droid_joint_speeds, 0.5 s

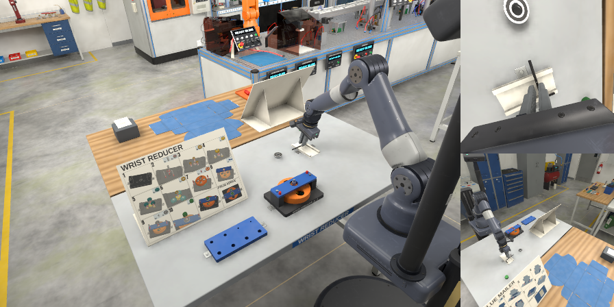R joints 7 51 76 3 36 -101, 635 -65 36, 29 0 -96, 96 2 29, 8. Torso joints 526. Base. Camera -297 797 834, 74 -37 -56, -49 -87 -8

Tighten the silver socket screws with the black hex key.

[-0.01, 0.08, -0.04, 0.01, -0.04, -0.02, 0.92, 0.000, 0.000, 0.000, 0.000]
